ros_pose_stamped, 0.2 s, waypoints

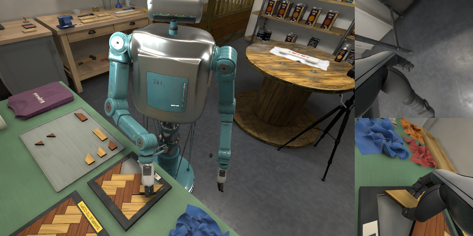R 462 25 853, 0 0 -100, 97 26 0, 32, tips 16 23 124, 24 70 125, 7 70 125. L 152 391 575, -34 24 -91, -94 -1 35, 96, tips 15 12 123, 21 -106 124, 4 -106 125. Base. Camera 886 191 1680, -74 -12 -66, -22 97 7
right_pose: {position: {x: 0.4617, y: 0.0247, z: 0.8530}, orientation: {x: -0.607, y: -0.794, z: 0.000, w: 0.002}}
right_gripper: {position: 0.0319}
right_thumb: {thumb_x: 0.0155, thumb_y: 0.0229, thumb_z: 0.1242}
right_index: {index_x: 0.0242, index_y: 0.0695, index_z: 0.1253}
right_middle: {middle_x: 0.0068, middle_y: 0.0699, middle_z: 0.1251}
left_pose: {position: {x: 0.1519, y: 0.3911, z: 0.5754}, orientation: {x: 0.678, y: -0.704, z: -0.208, w: 0.039}}
left_gripper: {position: 0.0960}
left_thumb: {thumb_x: 0.0152, thumb_y: 0.0120, thumb_z: 0.1231}
left_index: {index_x: 0.0212, index_y: -0.1057, index_z: 0.1242}
left_middle: {middle_x: 0.0041, middle_y: -0.1062, middle_z: 0.1253}
base: {forward: 0.0000, left: 0.0000, turn_left: 0.000}

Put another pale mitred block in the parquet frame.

right_pose: {position: {x: 0.4619, y: 0.0241, z: 0.8514}, orientation: {x: -0.608, y: -0.794, z: 0.000, w: 0.000}}
right_gripper: {position: 0.0169}
right_thumb: {thumb_x: 0.0154, thumb_y: 0.0292, thumb_z: 0.1229}
right_index: {index_x: 0.0237, index_y: 0.0660, index_z: 0.1247}
right_middle: {middle_x: 0.0066, middle_y: 0.0680, middle_z: 0.1245}
left_pose: {position: {x: 0.1519, y: 0.3910, z: 0.5755}, orientation: {x: 0.678, y: -0.704, z: -0.208, w: 0.039}}
